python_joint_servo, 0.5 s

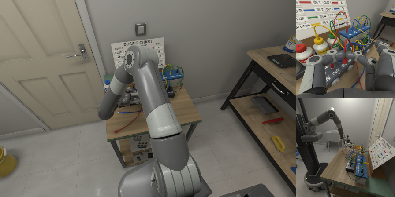R joints 13 60 32 111 99 -111 102, 659 -105 933, 50 -81 -30, -85 -53 0, 0, tips 0 -13 158, 30 94 176, 0 8 160, -30 94 176. Torso joints 800. Base. Head -28 50. Camera 8 121 1665, 57 -30 -77, -46 -89 0
arm.servo_j([0.228, 1.050, 0.555, 1.943, 1.727, -1.941, 1.786])
arm.gripper.move(0.000)
arm.move_thumb(0.000, -0.013, 0.158)
arm.move_index(0.030, 0.094, 0.176)
arm.move_middle(0.000, 0.008, 0.160)
arm.move_ring(-0.030, 0.094, 0.176)
torso.move(0.800)
base.move(0.000, 0.000, 0.000)
head.move(-0.480, 0.878)

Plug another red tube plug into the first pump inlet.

arm.servo_j([-0.106, 1.321, 0.351, 1.436, 2.041, -2.253, 1.906])
arm.move_thumb(0.000, 0.002, 0.149)
arm.move_index(0.030, 0.095, 0.176)
arm.move_middle(0.000, -0.016, 0.142)
